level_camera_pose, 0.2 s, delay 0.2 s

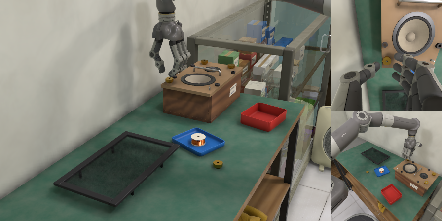R 7 505 1501, 3 100 -2, 86 -3 -52, 34, tips 0 -30 176, 30 27 178, 0 28 178, -30 27 178. Base. Camera 683, 0 41 91, 100 1 0
R502626625503600498586497448034t500500500i500500500m500500500r500500500 B500500500

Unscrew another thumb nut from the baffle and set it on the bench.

R502630625503600498579497439034i500499500
